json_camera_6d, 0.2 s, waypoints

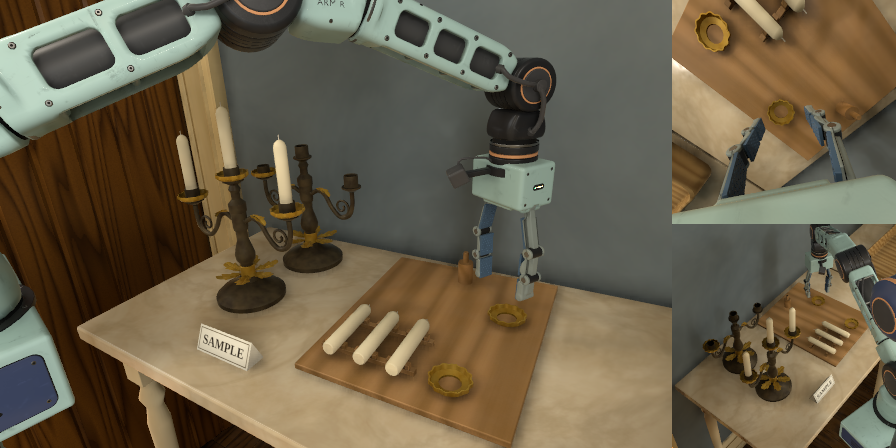R 257 78 679, 7 93 36, -42 -30 86, 71. Camera 428, -8 -93 -37
{"arm": {"position": [0.257, 0.078, 0.679], "rotation": [-0.905, 0.210, -0.369, -0.420, -0.305, 0.855], "gripper": 0.071}}

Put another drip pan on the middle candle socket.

{"arm": {"position": [0.267, 0.095, 0.680], "rotation": [-0.928, 0.200, -0.315, -0.365, -0.315, 0.876], "gripper": 0.071}}
